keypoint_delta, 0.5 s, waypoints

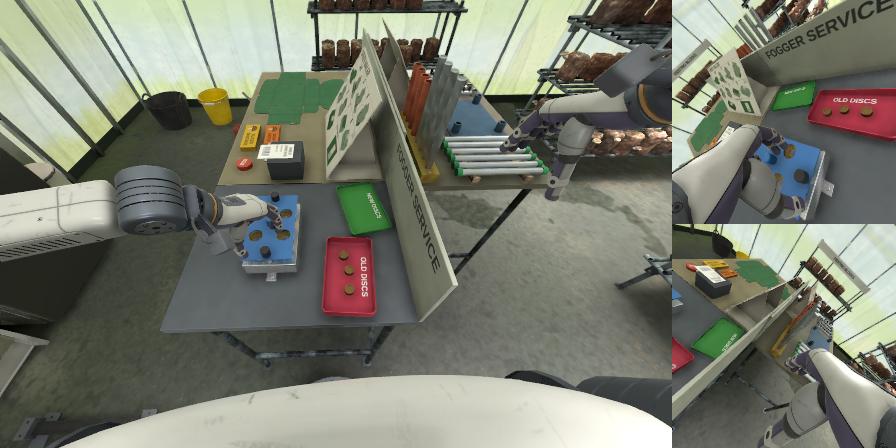R 307 245 306, 0 100 0, -10 0 99, 96, tips 15 -12 123, 21 106 124, 4 106 125, -13 107 122, -28 104 102. L -161 420 286, 0 100 0, -60 0 -80, 70, tips 15 -4 124, 24 -89 125, 6 -89 125, -9 -40 63, -21 -39 58. Base. Head -6 52. Camera 556, 0 79 61, 100 0 0

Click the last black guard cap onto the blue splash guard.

R501500500499500500499500500 L500421500497500495503501502t500500500i499500500m500499500r499499503l500500501 B500500500 E502500
